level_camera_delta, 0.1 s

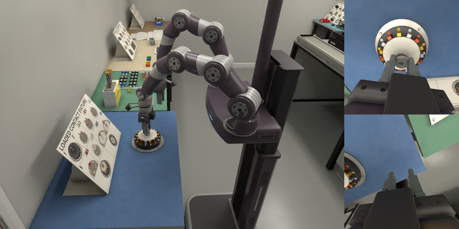R -67 756 1264, 1 100 0, 27 0 96, 33. L -131 790 1026, 0 100 0, -26 0 -97, 30. Base. Camera 877, 0 56 83, 100 0 0

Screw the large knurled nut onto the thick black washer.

R500500500500500500500 L500501500500500500510 B500500500
